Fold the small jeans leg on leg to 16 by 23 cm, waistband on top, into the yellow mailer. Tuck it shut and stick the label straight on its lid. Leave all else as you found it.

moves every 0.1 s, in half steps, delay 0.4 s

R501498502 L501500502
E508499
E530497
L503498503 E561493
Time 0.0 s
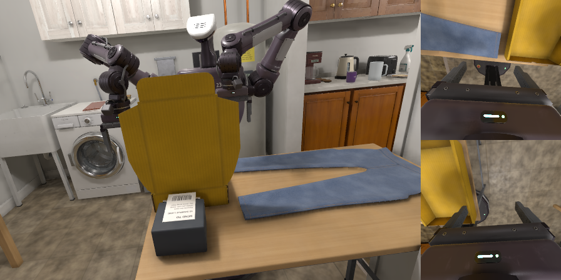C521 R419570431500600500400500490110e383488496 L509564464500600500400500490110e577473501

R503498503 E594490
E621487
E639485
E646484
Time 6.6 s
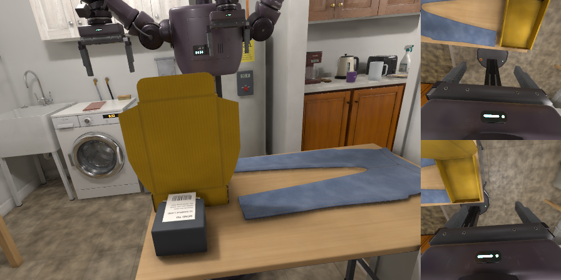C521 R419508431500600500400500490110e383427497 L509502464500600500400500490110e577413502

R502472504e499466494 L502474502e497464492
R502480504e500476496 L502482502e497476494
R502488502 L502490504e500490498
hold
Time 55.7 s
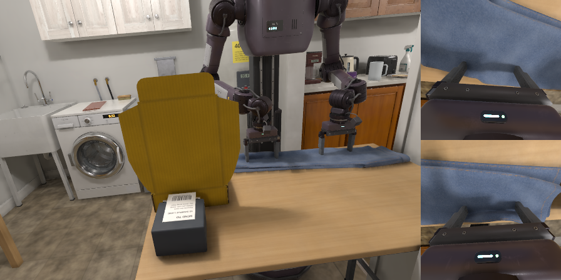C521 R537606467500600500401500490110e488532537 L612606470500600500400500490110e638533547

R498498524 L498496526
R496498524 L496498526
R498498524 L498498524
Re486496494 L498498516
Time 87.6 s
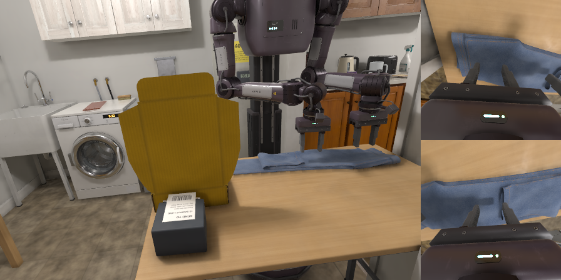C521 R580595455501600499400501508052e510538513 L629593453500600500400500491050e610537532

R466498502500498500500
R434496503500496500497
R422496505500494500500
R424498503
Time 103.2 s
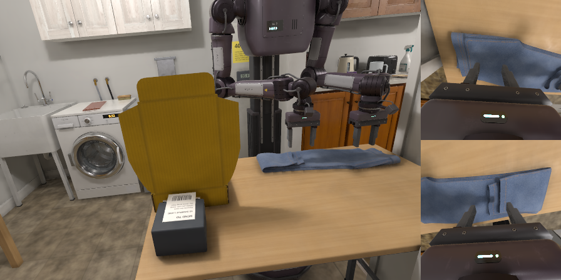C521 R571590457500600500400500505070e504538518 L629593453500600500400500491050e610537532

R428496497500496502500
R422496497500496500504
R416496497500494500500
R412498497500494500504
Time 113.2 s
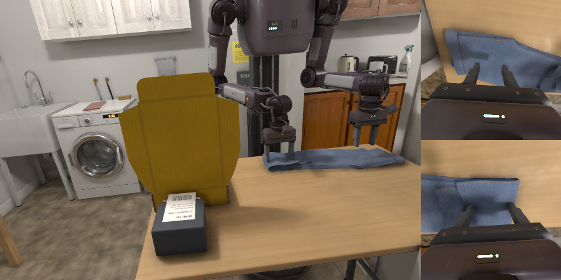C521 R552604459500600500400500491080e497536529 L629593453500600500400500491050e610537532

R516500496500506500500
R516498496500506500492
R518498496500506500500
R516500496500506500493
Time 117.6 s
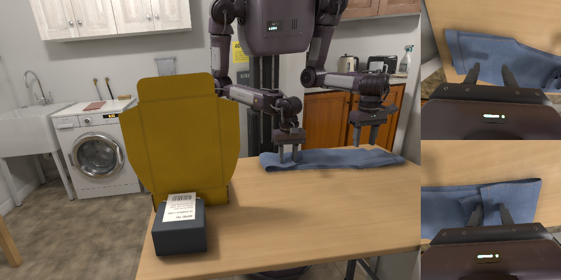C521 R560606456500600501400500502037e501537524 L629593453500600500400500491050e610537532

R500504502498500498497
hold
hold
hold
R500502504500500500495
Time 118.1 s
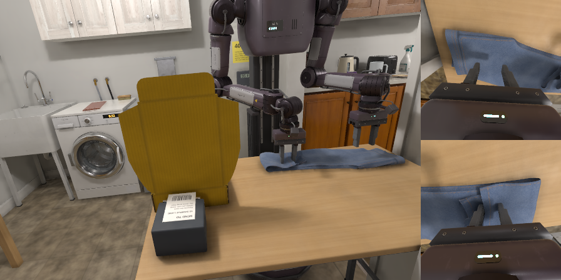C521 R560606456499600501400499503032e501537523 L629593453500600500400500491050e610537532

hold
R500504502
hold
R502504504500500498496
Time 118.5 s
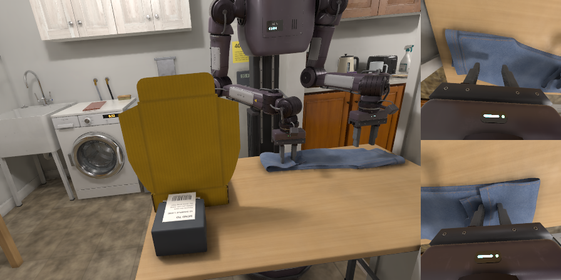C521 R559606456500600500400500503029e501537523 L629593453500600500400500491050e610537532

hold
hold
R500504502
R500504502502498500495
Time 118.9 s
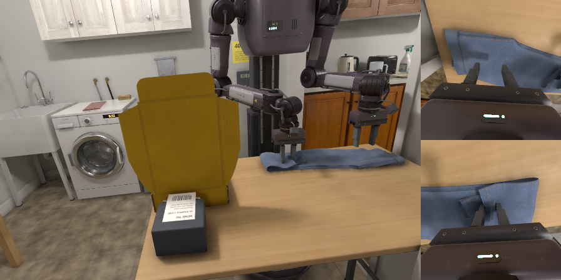C521 R559606456500600500400500503021e501537523 L629593453500600500400500491050e610537532

hold
hold
hold
R502504504500500498495
hold
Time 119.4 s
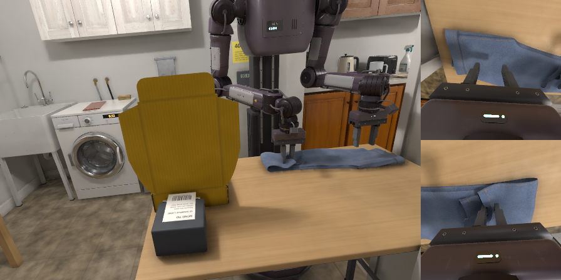C521 R559606456500600501400500502017e501537523 L629593453500600500400500491050e610537532

hold
hold
R500504502500500500494
R500504502500500500494
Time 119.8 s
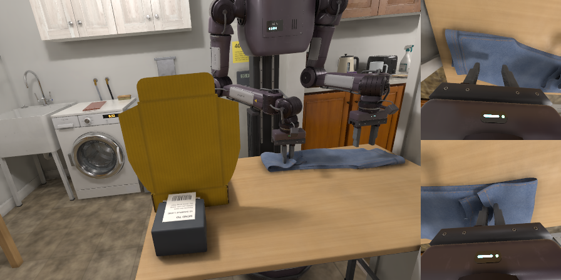C521 R559606456500600501400500502012e501537524 L629593453500600500400500491050e610537532

hold
hold
hold
hold
hold
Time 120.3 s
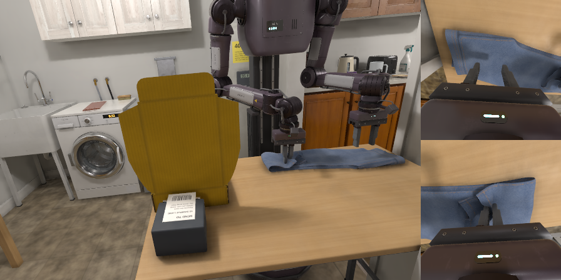C521 R559606456500600501400500502006e501537523 L629593453500600500400500491050e610537532

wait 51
R500494502
R498490502498500498500
R498486502
R496480502498502500500
R492476502
R486474502
R480470502500498500500
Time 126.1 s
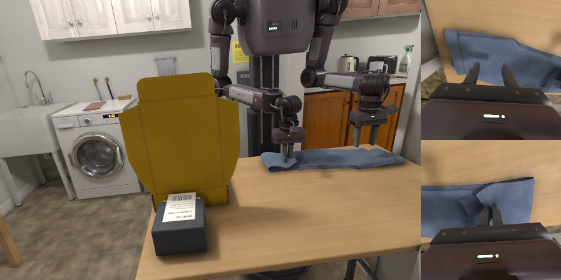C521 R559605456500600500400500502006e501537524 L629593453500600500400500491050e610537532

R478468504
R476470504500498500500
R472474502500498500500
R470478502
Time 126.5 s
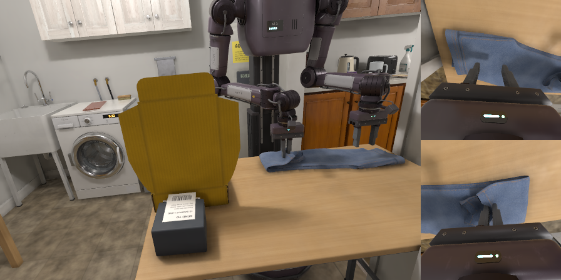C521 R557600456500600500400500503006e499537525 L629593453500600500400500491050e610537532

R468482504500498500500
R464484504500496500500
R462484503500496500500
R460486503
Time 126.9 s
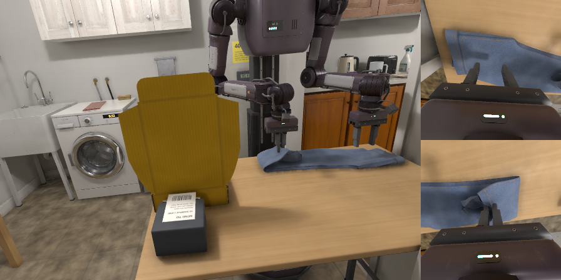C521 R552593456500600500400500501006e497536528 L629593453500600500400500491050e610537532

R460488501500498500500
R474494502
hold
hold
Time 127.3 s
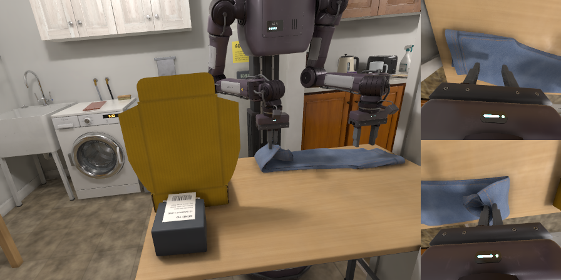C521 R544590457500600500400500499006e496535534 L629593453500600500400500491050e610537532

hold
hold
hold
hold
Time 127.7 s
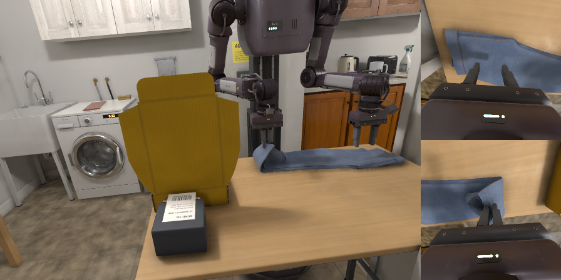C521 R539589457501600500400501498006e497534537 L629593453500600500400500491050e610537532

R478502502500498500500
R456506501500496500500
R452508501498496500500
R454508501498496500500
R456510501
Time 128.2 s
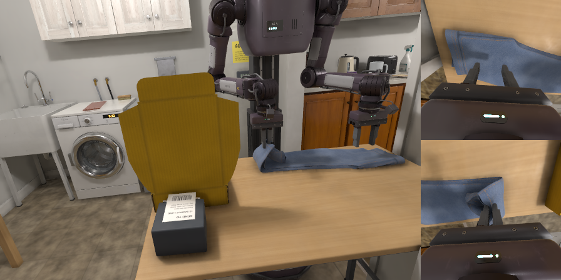C521 R539589457500600500400500498006e496534537 L629593453500600500400500491050e610537532

R458510499500496502500
R460510499
R460512499500498500500
R462514501500496500500
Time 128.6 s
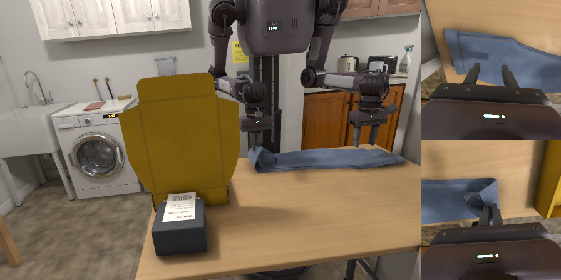C521 R528591457501600499400500495006e499532542 L629593453500600500400500491050e610537532

R466512502
R468510502500498500500
R468508502500496500500
R472506500
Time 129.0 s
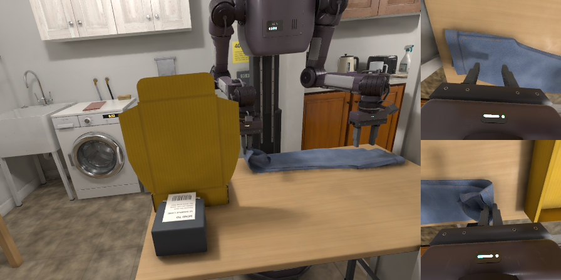C521 R519594456500600500400500492006e503531545 L629593453500600500400500491050e610537532

R474504500
R476502500
R476500500
R478500500
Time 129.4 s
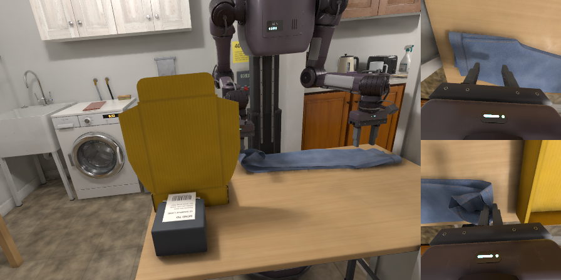C521 R512596456500600500401500490006e507531546 L629593453500600500400500491050e610537532

R480500502
R482500500
R484500500
hold
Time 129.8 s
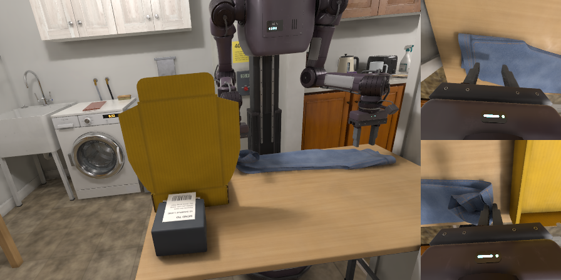C521 R507597456500600500401500490006e509531546 L629593453500600500400500491050e610537532

hold
hold
hold
hold
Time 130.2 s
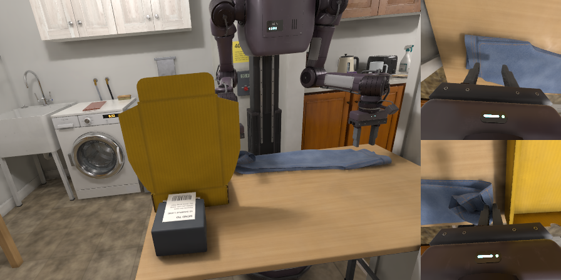C521 R504597456500600500401500490006e511532545 L629593453500600500400500491050e610537532

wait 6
Re490502498
hold
Re488504492
R498498502
Re490506486
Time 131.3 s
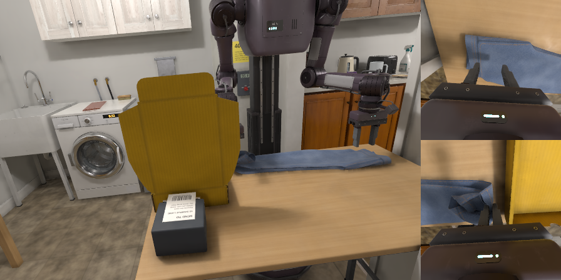C521 R504597456500600500401500490006e511532545 L629593453500600500400500491050e610537532

Re490508482
Re492508480
Re492508478
Re492508478
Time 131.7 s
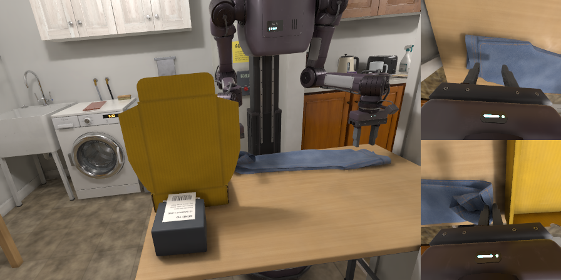C521 R504597455500600500401500490006e510532544 L629593453500600500400500491050e610537532

Re494508476
Re494508474
Re494508472
R502496502e486508476
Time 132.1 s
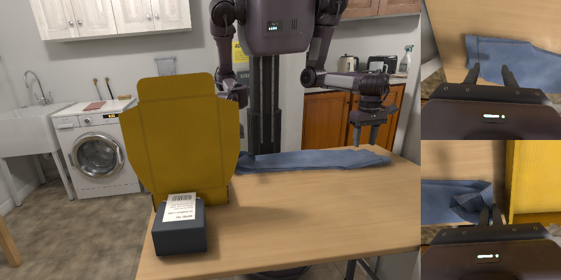C521 R504597456500600500401500490006e509534540 L629593453500600500400500491050e610537532

R514484500500502496500e466504488
R522472502502504490500e458500497
R528470504502504488500e468498504
R532472502502504488500e486498504
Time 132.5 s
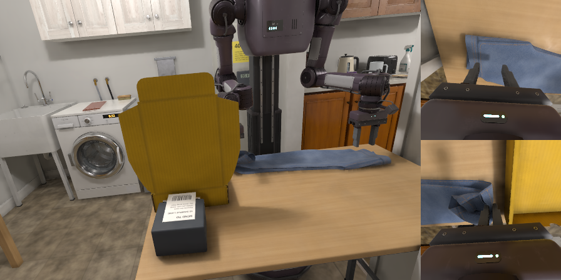C521 R504597456500600500401500490006e509535535 L629593453500600500400500491050e610537532

R534476502502504488500e496500500
R536480500502504486500e504502496
R540482501502502482500e520504494
R542484501502502480500e530504494
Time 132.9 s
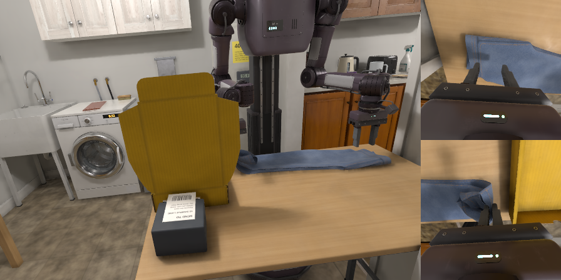C521 R508592455506600500400506492006e502535535 L629593453500600500400500491050e610537532

R544486503502504478500e538504495
R546488503502504478500e540504493
R548492501502502478500e542502491
R548496501502502480500
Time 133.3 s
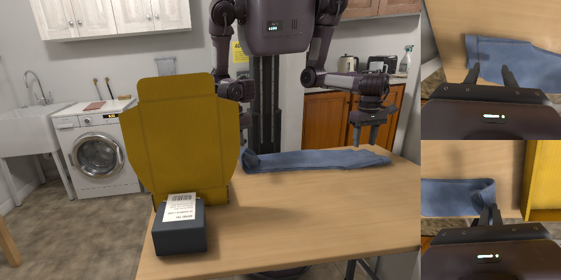C521 R516588455517599502402517495006e503535534 L629593453500600500400500491050e610537532

R546502503502504482500
R538504503502502484500e534500486
R522504502
hold
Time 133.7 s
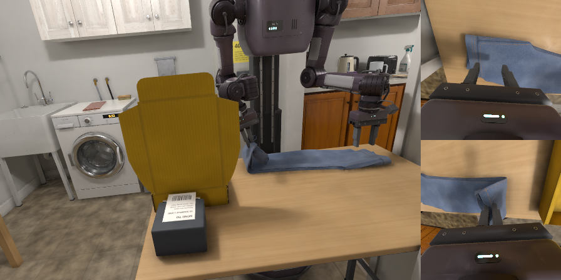C521 R526586455533594503406533497006e511536533 L629593453500600500400500491050e610537532

R500500502
hold
hold
hold
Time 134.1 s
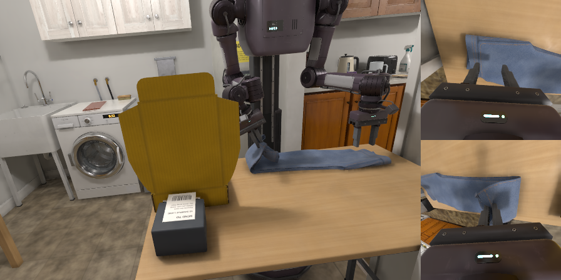C521 R534586455542590504409542499006e519535532 L629593453500600500400500491050e610537532

hold
hold
hold
hold
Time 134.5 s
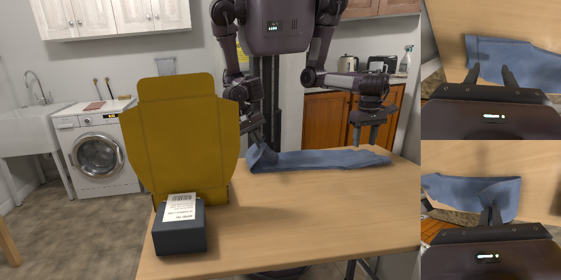C521 R534587455542591504409542499006e519535532 L629593453500600500400500491050e610537532

hold
R506504502500502508500
R512512500500502516500
R514514500498500520500e500498508
R514514500498500520500e498496512
R516514502498500520500e486500506
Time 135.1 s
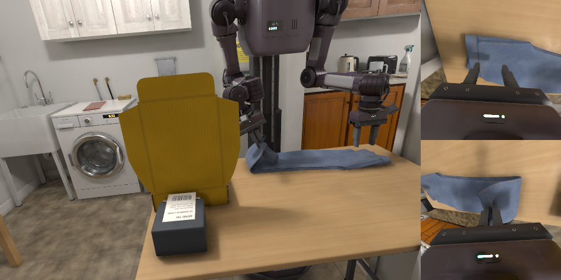C521 R534587455542591504409542500006e519535532 L629593453500600500400500491050e610537532

R514514502498500518490e476502500
R516514502498502514500e484502500
R520516500498502510500e496502496
R522516502500502508500e502502492
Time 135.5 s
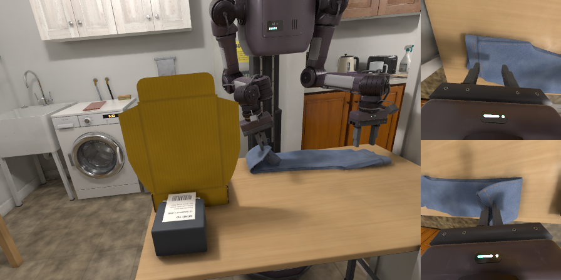C521 R538590455528596503404528500006e518535533 L629593453500600500400500491050e610537532

R524516502500502506500e502502488
R524516500498502508500e504504488
R524516500498502508500e504502486
R524518502500502508500e508502484
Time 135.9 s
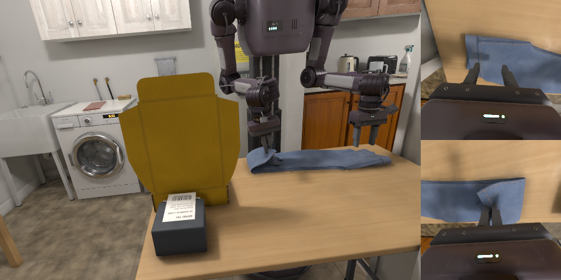C521 R542594455517598502402517501005e514536533 L629593453500600500400500491050e610537532

R524518502500502508500
R516510500
hold
hold
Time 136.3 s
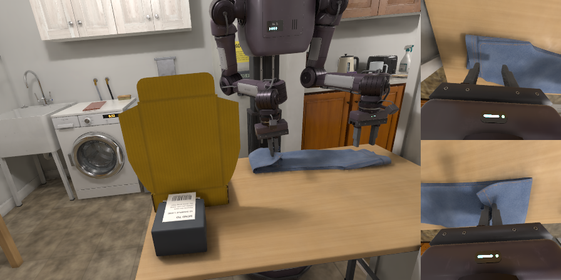C521 R547598455512599501401512502005e515536531 L629593453500600500400500491050e610537532

hold
Re494500502
R500500502500502500500e482500506
Re476500510
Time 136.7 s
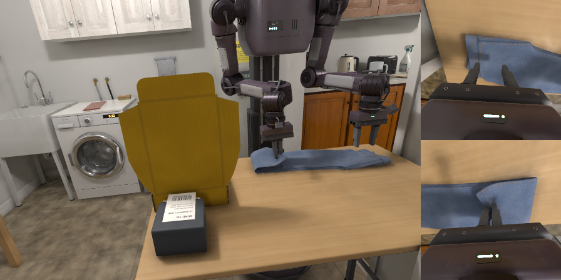C521 R550600455509600501400509503005e516536529 L629593453500600500400500491050e610537532

Re478498512
R498498502e482498512
Re484498512
Re486498512
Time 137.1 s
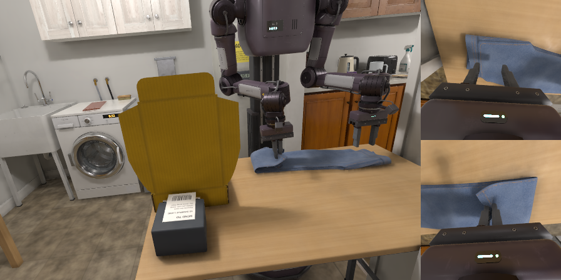C521 R550600455509600501400509503005e514536530 L629593453500600500400500491050e610537532

hold
Re490498510
R498494502
R492482504500498502500
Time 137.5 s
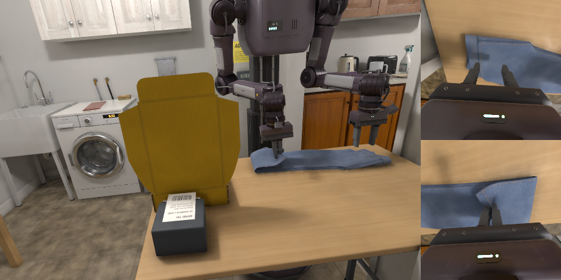C521 R550600455509600501400509503005e509536532 L629593453500600500400500491050e610537532

R486472502500496504500
R480470502498496504500e468498496
R478472504500498504500e472496500
R474474504500498506500e474498498
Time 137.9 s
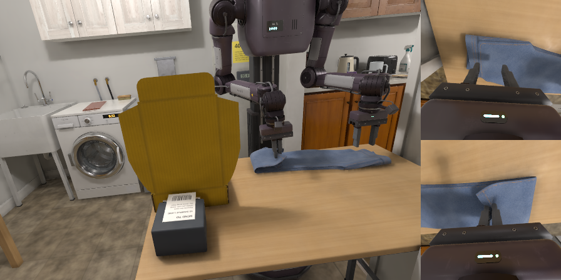C521 R550599455509600501400509503005e506536534 L629593453500600500400500491050e610537532

R470476502500496506500e472498496
R464478502500496506500
R458480501498498508500
R450480501498496510500
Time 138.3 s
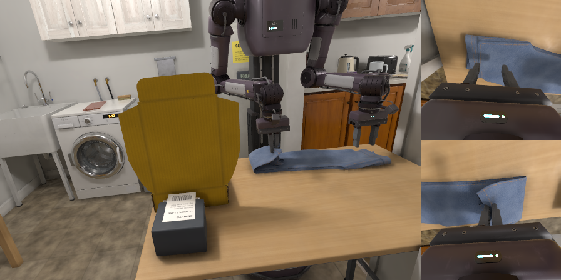C521 R545592456505600501400505501005e500535533 L629593453500600500400500491050e610537532

R446482501500496510500
R448488501500498510500
R450492501500498510500
R454496501500496508500
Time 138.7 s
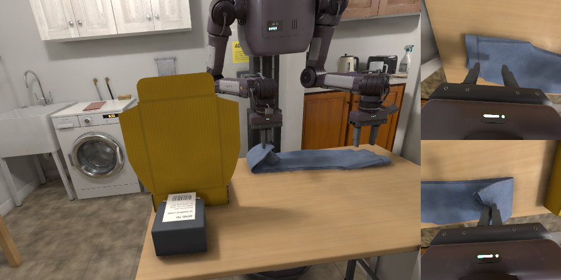C521 R537588456500600500400500499005e494534533 L629593453500600500400500491050e610537532

R458502501500496506500e498494518
R460508501500496506500
R462510501498496506500
R464512504498496506500
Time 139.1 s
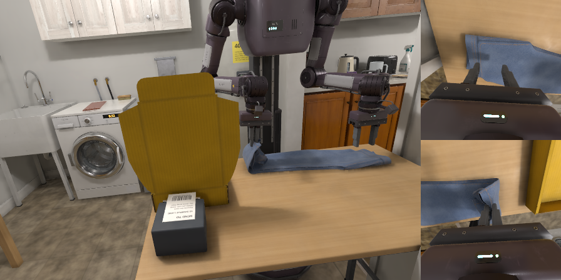C521 R526585455493600500400493496005e487533534 L629593453500600500400500491050e610537532

R464516502500496506500
R466522502
R472522502500498504500
R484512502
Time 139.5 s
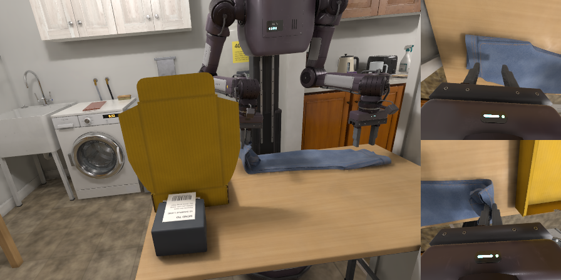C521 R517587455489599499401489493005e486531538 L629593453500600500400500491050e610537532

hold
hold
hold
hold
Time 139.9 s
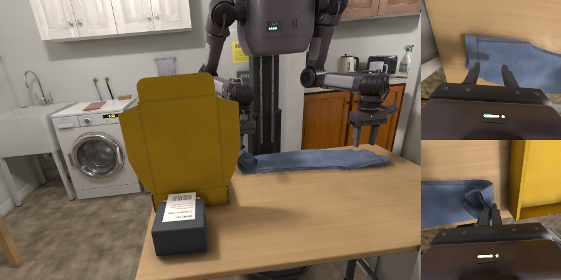C521 R510592455486599499401486491005e487530540 L629593453500600500400500491050e610537532

R514484502500500498500
R528470502500502496500
R536466502
R540470503500502496500
R542476503500502496500e512506490
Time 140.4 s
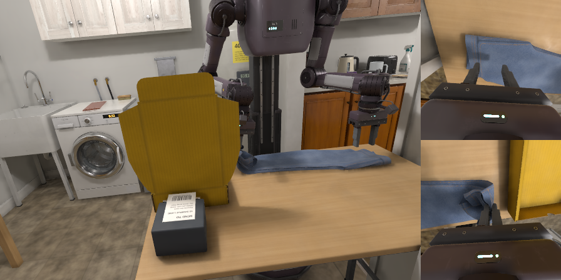C521 R510592455487599499401486491005e487530540 L629593453500600500400500491050e610537532

R544482503500502496500e518508492
R550488503500504496500e516510486
R558492503500504494500e514510480
R562494501500504494500
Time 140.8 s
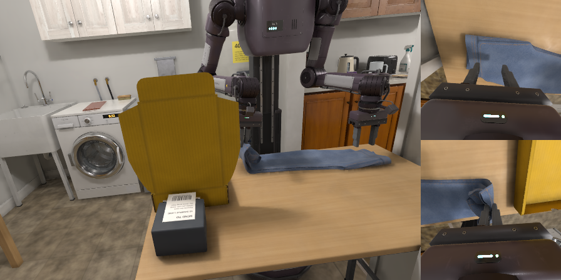C521 R519585456490599499401490493005e485531538 L629593453500600500400500491050e610537532

R564494503500504496500
R562496503500504496500
R558498501500504494500
R556498501500504496500
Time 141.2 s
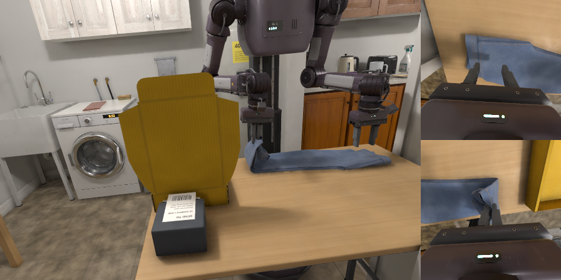C521 R530583456493600499400493496005e488533535 L629593453500600500400500491050e610537532

R552500503500504498500
R550502503500502496500
R548504503500502496500
R544506501500502496500
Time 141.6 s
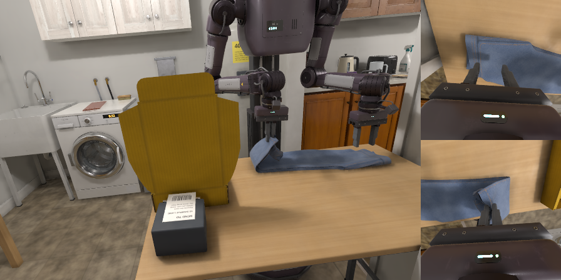C521 R544582456496600500400496499005e491535528 L629593453500600500400500491050e610537532

R538508501
R528508502498502498500
R518510502498504496500
R506514502
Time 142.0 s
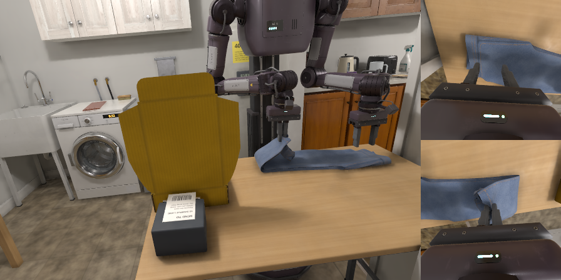C521 R555583456498600500400498501005e495536523 L629593453500600500400500491050e610537532

R496516502
R490520502500500500500
R488524502
R486524500
